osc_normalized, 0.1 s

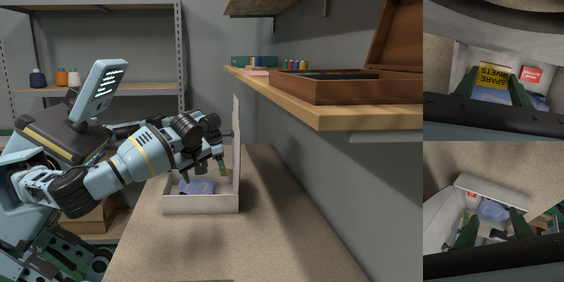R 609 -242 199, 7 56 -83, -85 -40 -34, 55. L 710 50 97, 25 -1 -97, -1 -100 0, 54. Base. Camera 650 -1147 561, 1 96 -27, 100 -2 -1

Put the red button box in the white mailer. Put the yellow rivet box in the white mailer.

[0.010, -0.003, 0.036, 0.066, 0.026, -0.083, 0.01, 0.003, -0.003, -0.021, 0.000, 0.000, 0.000, 0.10, 0.000, 0.000, 0.000]
